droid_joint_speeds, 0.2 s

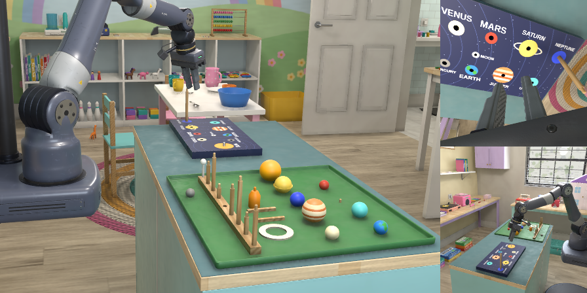R joints -42 39 65 -2 60 7, 504 388 181, 23 17 -96, -57 82 0, 23. Torso joints 447. Base. Camera 104 -1400 523, 26 92 -29, 97 -26 3

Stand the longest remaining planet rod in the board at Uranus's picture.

[0.29, -0.44, 0.72, -0.07, -0.30, 0.23, 0.79, 0.000, 0.000, 0.000, 0.00]
